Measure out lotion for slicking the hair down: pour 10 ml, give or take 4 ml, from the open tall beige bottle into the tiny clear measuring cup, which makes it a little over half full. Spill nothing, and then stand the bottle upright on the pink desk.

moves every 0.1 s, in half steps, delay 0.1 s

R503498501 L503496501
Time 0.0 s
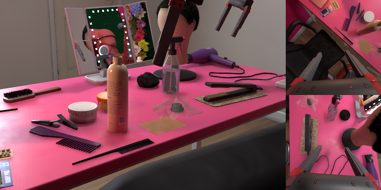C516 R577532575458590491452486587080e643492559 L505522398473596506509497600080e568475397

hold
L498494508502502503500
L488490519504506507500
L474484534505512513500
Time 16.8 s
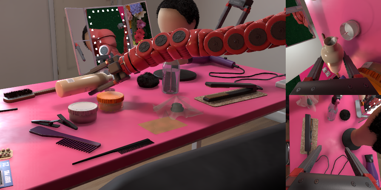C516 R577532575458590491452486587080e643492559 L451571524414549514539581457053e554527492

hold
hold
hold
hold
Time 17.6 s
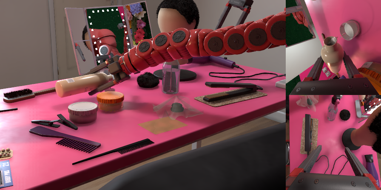C516 R577532575458590491452486587080e643492559 L451571523414549514539581457053e554527492

hold
hold
hold
hold
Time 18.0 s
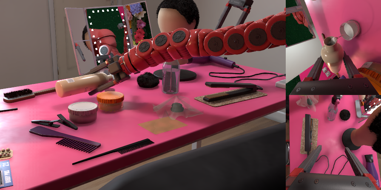C516 R577532575458590491452486587080e643492559 L451571524414549514539581457053e554527492

hold
hold
hold
hold
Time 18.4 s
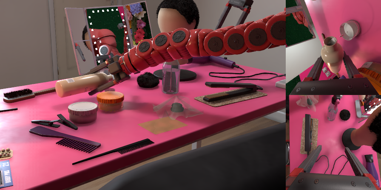C516 R577532575458590491452486587080e643492559 L451571524414549514539581457053e554527492

hold
hold
hold
hold
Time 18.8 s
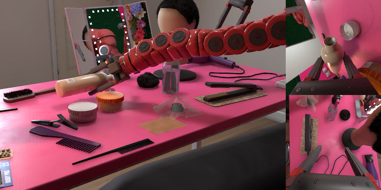C516 R577532575458590491452486587080e643492559 L451571523414549514539581457053e554527492

hold
hold
hold
hold
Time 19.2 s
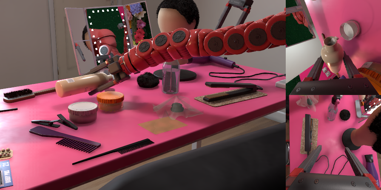C516 R577532575458590491452486587080e643492559 L451571524414549514539581457053e554527492

hold
hold
hold
hold
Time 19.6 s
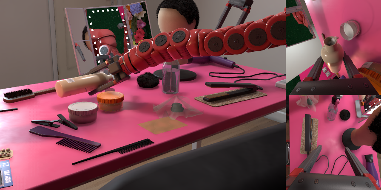C516 R577532575458590491452486587080e643492559 L451571524414549514539581457053e554527492

hold
hold
hold
hold
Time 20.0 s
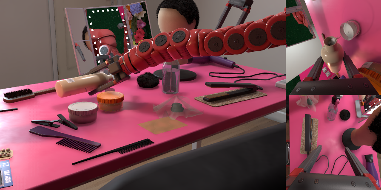C516 R577532575458590491452486587080e643492559 L451571523414549514539581457053e554527492

hold
hold
hold
hold
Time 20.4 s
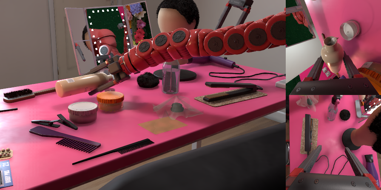C516 R577532575458590491452486587080e643492559 L451571523414549514539581457053e554527492

L504498500504500495500
L504502500511500487500
L504502500515500482500
L505500501515500479500
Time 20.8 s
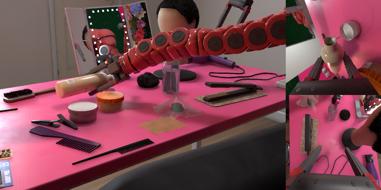C516 R577532575458590491452486587080e643492559 L451572523416552515542581459053e552525490

L506496499511500484500
hold
hold
L504494500
